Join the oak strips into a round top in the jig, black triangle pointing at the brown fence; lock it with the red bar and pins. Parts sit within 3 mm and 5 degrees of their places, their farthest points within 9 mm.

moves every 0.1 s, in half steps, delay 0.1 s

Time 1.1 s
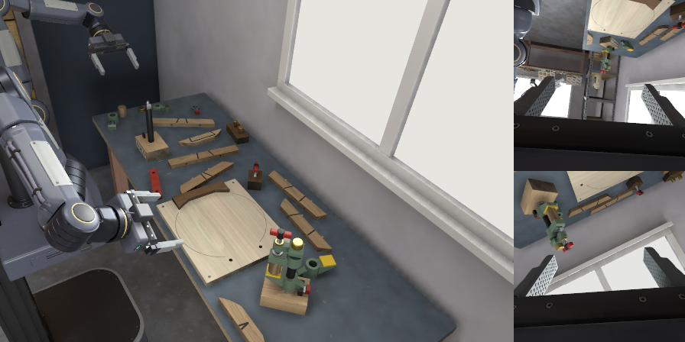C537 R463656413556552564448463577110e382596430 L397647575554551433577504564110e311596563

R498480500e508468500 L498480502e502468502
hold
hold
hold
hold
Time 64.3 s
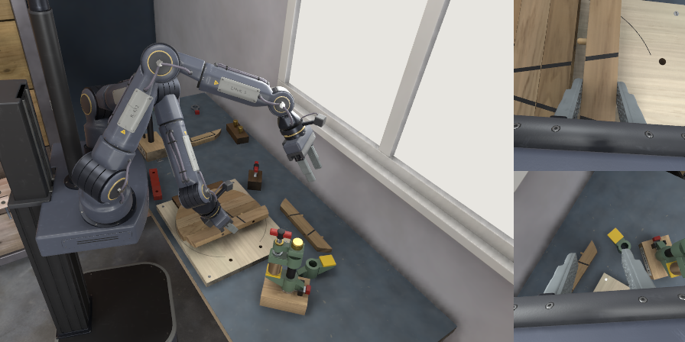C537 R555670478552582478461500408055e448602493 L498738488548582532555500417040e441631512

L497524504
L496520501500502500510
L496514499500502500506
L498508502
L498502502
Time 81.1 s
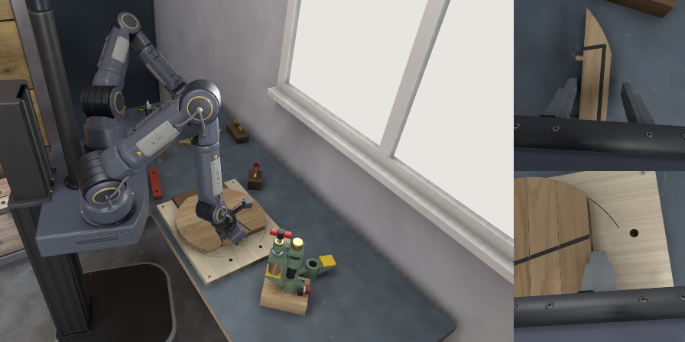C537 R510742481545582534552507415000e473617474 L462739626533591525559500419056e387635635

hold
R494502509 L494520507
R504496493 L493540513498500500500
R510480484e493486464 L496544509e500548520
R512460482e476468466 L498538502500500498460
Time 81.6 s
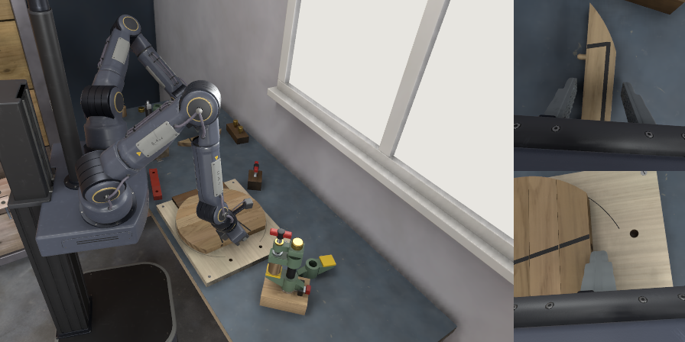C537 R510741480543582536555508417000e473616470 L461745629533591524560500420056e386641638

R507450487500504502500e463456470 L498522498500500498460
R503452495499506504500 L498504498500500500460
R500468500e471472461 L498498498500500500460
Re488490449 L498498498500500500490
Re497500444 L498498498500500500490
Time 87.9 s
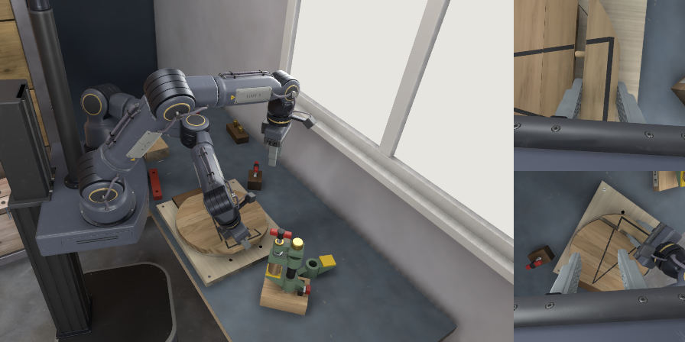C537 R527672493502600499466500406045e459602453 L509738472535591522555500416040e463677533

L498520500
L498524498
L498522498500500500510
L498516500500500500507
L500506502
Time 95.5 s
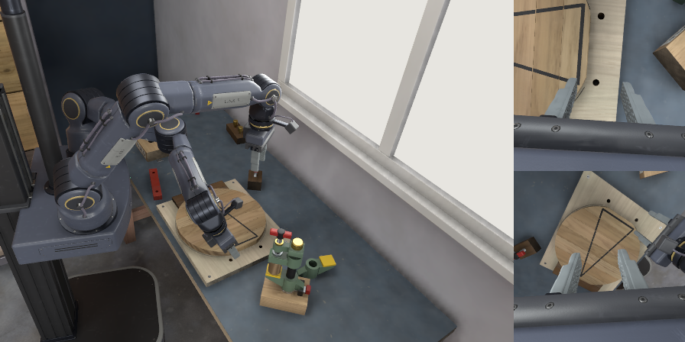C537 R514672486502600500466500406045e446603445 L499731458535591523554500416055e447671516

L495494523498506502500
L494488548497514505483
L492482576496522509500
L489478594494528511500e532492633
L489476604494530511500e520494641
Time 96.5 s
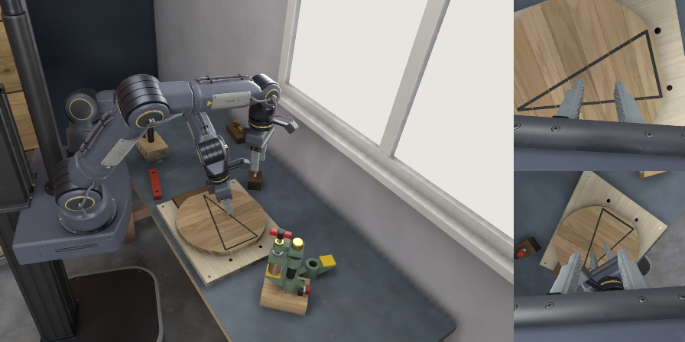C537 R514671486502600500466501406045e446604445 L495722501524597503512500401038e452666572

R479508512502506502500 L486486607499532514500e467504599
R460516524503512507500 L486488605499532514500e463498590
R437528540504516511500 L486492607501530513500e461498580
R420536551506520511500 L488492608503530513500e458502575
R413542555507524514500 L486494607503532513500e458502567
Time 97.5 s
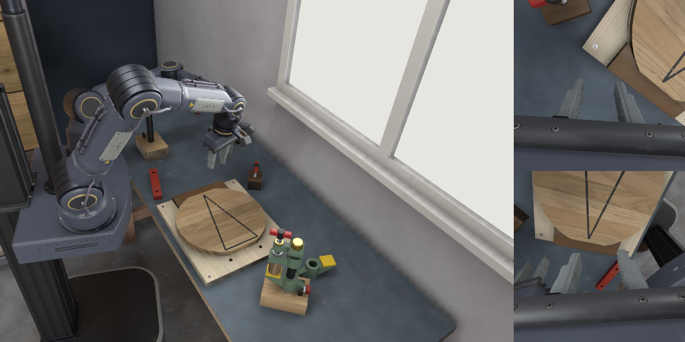C537 R479690510485598513435500424045e441600448 L489720560499600500454499411038e430666611

R417550554510522510500 L488510608508530510500e464500533
R420550553510524510500 L487512601508530510500e470498526
R420552553512524511500 L490520578507524508500e478502518
R422554551512522509500 L494522548505514505500e490506508
R424552552512522509500 L498512520504506503500e498504502
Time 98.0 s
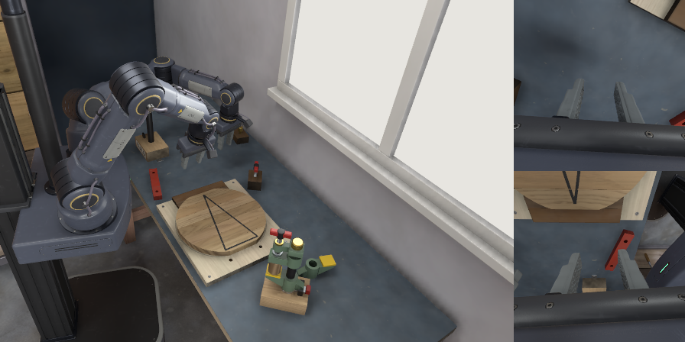C537 R457705525480594526420500440045e443601453 L486725583492599506435499424038e423667618

R426554550512522509500e522512541 L497504504502502500500e500504500
R424558550513522507500 L498500498
R426558550513522507500
R426562550513522507500
R431562549513520505500
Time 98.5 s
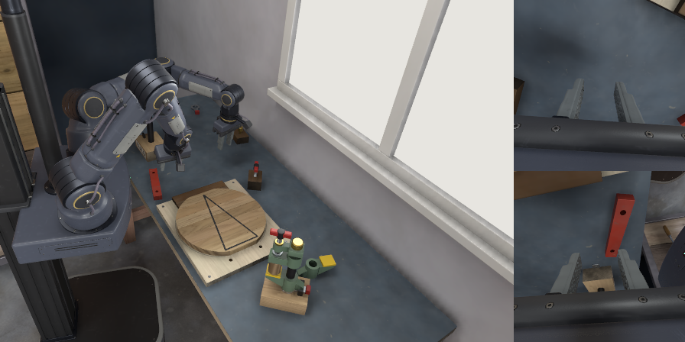C537 R437721539480589541409499458045e448606469 L486725584491599507435500424038e423667618

R436564544513518505500
R443566539512518502500
R460560526508512502500
R479546514506506501500
R493524505
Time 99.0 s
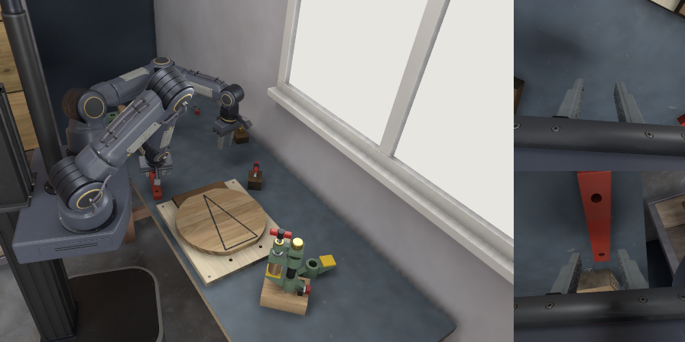C537 R424738548484585551405500470045e455620487 L486725584491599507435500424038e423667618

R498506500
hold
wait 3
L499498496
R501500496 L501498496
L501498496
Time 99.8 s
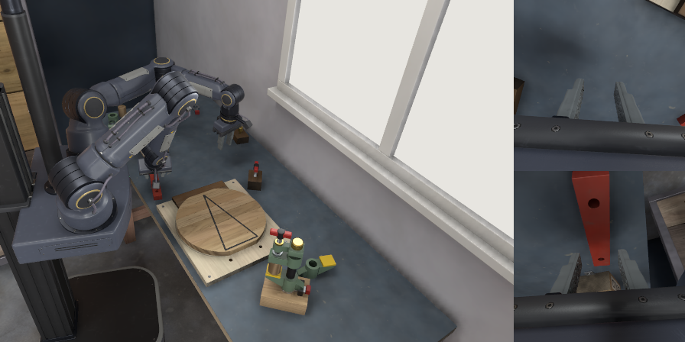C537 R425739548484584551404500470045e456621487 L486725584491599507435500424038e423667617

hold
hold
hold
R498518498 L500496508502508502500
R496536497 L502494521505516505500
R496542497 L505492534509524506500
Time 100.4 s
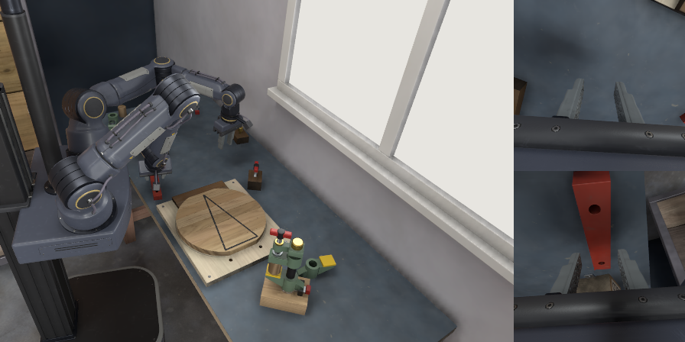C537 R424743548484584551404500470045e458625489 L487725586490599509431500428038e424666617

R496538497500500500460 L508490542511532508500
R498522498500500500460 L509490547511534508500e510490492
R498506498500500500460 L510490549512534509500e510494492
L510492549513534507500e505492495
L511492547513534505500e503488496
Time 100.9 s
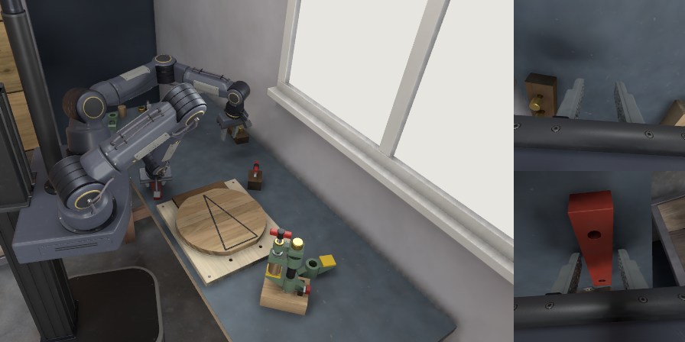C537 R424748548484584551405500470033e461630492 L490723599487596523412500453038e425663616

R498500498500500498467 L511492547513534505500e500490498
L511494547513534505500
R498500498500500500500 L513494548516534503500
R498496498 L513496548516534503500
R498476498 L513496548516534501500
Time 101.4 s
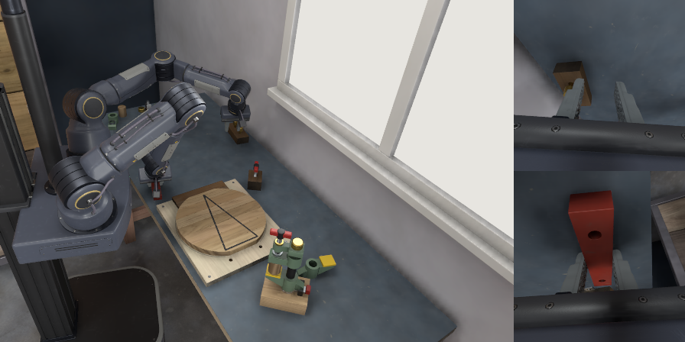C537 R424748548484585551404500470030e461630491 L493722613493592539401500484038e424660616

R504452499 L513498548514534501500e488498510
R529436500500504500500 L513498548515534499500e485502513
R557432500500508500500 L515500546515534499500
R584456499500512500500 L515500544515534497500
R603482497500516500500 L517502546515534497500
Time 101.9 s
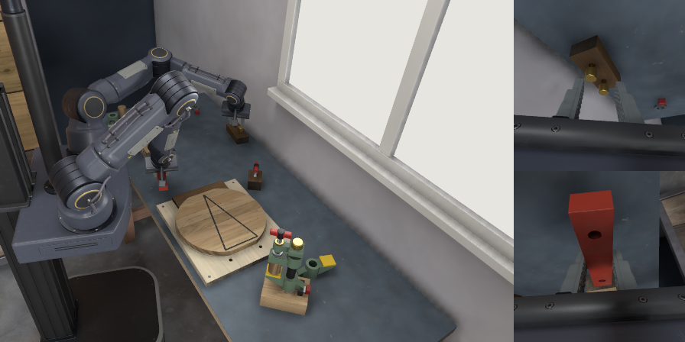C537 R436735548487585551403500476030e457617480 L498722626509586551401500516038e419658619

R608498490498518500500 L515506546515534497500
R608502480498522498500 L514508542513532495500e474510519
R603500464500526498500 L510516531509524496500
R596498449500528498500 L507522518507516497500
R588494432500532500500 L503512507
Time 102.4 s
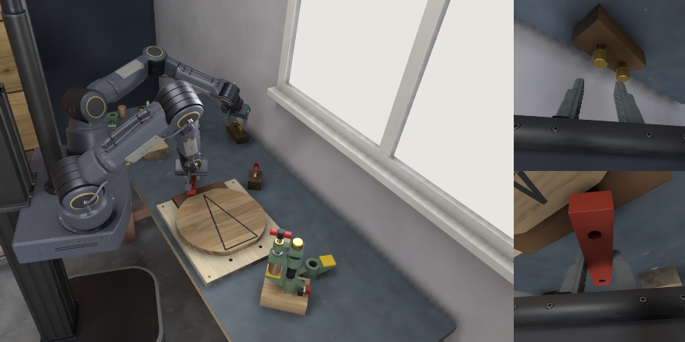C537 R465735541499585552400500497030e462619468 L502726636524580555409499541038e414660623

R579492423500534500500 L498502500500502498500
R573490413500536500500 L498498498
R566488409502534498500
R560488406502534498500
R559490404500536500500
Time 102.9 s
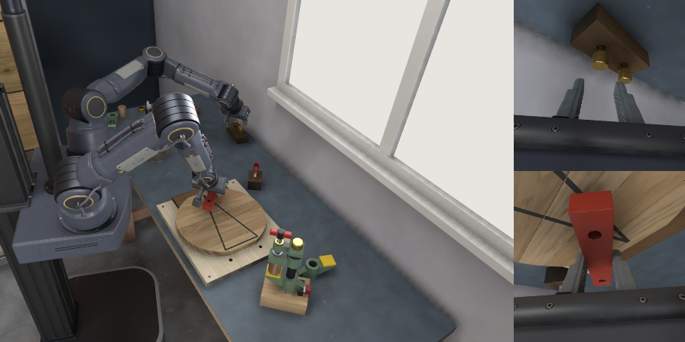C537 R485733518516585550405500530030e461617448 L502727637525579555409500542038e413661624

R559492404500536500500
R557494404500536498500
R556494399500538498500
R554496399500538500500
R551498402502536500500
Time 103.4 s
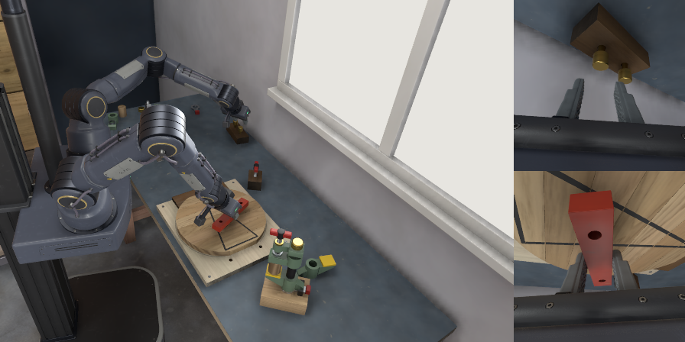C537 R501732491532585542421500561030e456615433 L502727637525579555409500542038e413661624

R549502400500536498500 L498498500
R547506400500536498500
R542510405500534498500
R532518427500524500500
R517524457500514500500
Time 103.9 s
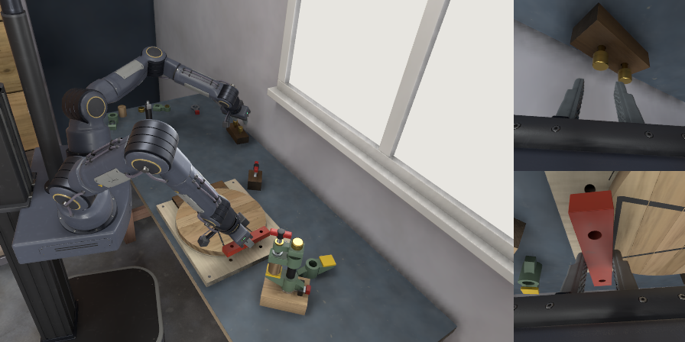C537 R513735466544584531443500582030e454618422 L502727637525579555409500542038e413661624

R508516481
hold
hold
hold
hold
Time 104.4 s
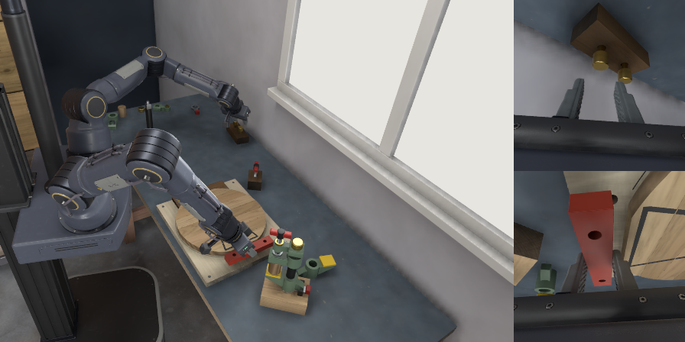C537 R514737463545584529445500584030e455621420 L502727637525579555409500542038e413661624

hold
R498498502
L498498502
R496498501
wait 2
R498496500
R498502500
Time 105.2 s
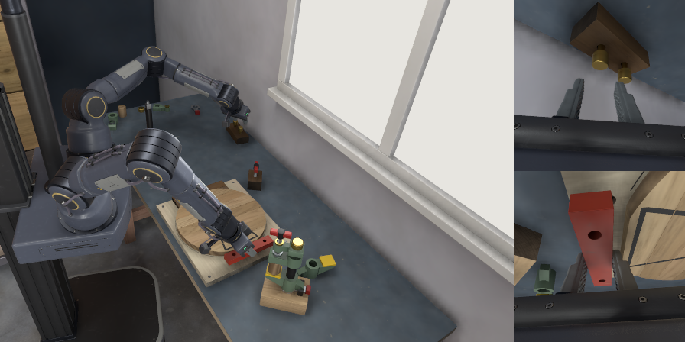C537 R514737464545584529445500584030e456621421 L502727637525579555409500542038e413661624

R500514498500502500500
R500522498
R500522498
R500518498500500498510
R500510498500500498506
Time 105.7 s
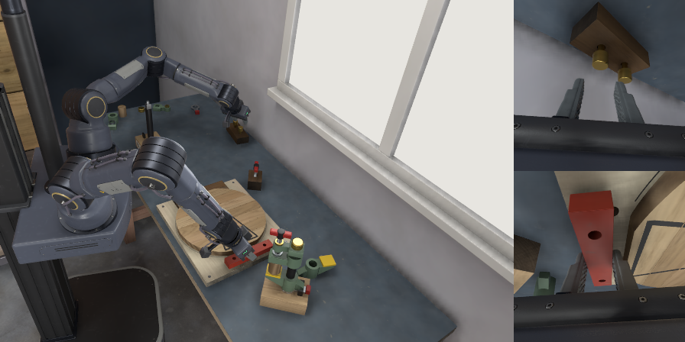C537 R514743463545584529446500584030e459626419 L502727637525579555409500542038e413661624

R498504500500500500500
hold
hold
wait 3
R498482500
R498468500
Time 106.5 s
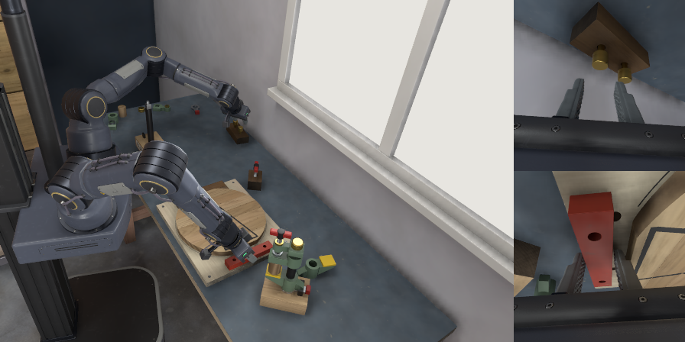C537 R514743463545584529446500584036e458625419 L502727637525579555409500542038e413661624

R498464498
R501468494500500500464
R506476491
R509484488
R512492482
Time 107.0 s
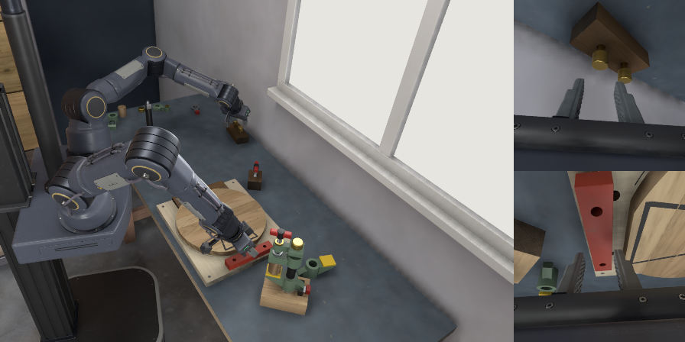C537 R515735462545584529446500584036e455619421 L502727637525579555409500542038e413661624

R510496482
R510500484
R509502488
R506508491
R501514494
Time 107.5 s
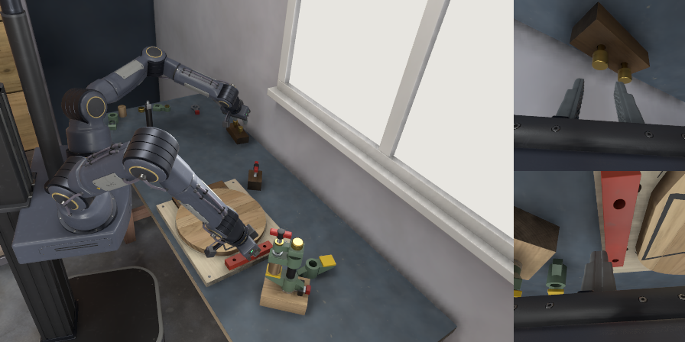C537 R518735458545584529446500584000e455620419 L502727637525579555409500542038e413661624

R498524498
R498532502
R497526504502500500500
R492512507504500503500
R486502518509498506500
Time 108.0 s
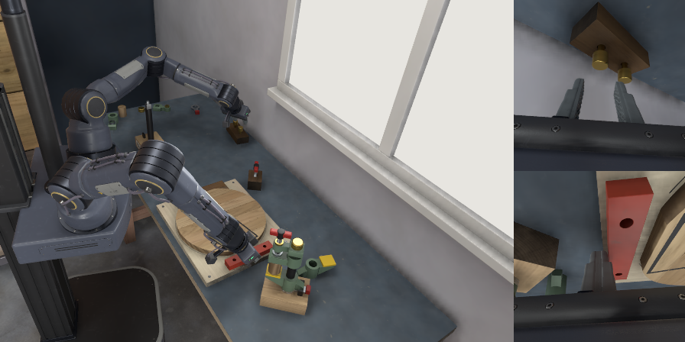C537 R519742458544584530446499584000e458626417 L502727637525579555409500542038e413661624

R478500528513498507500
R481502525509500506500
R486502520
hold
R492500509
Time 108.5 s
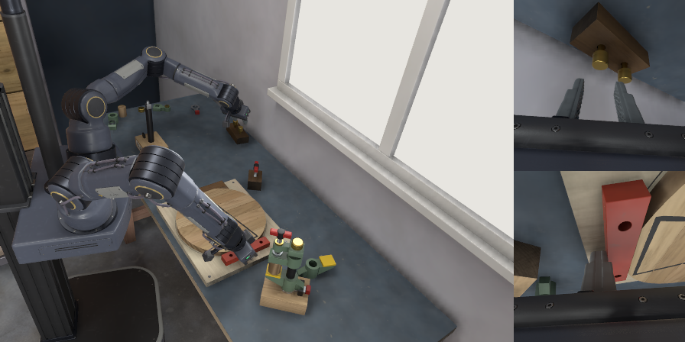C537 R515742463541584535446492584000e458627416 L502727637525579555409500542038e413661624

hold
hold
R498500500 L498518500
R502494492 L498536500
R507478485 L498542502
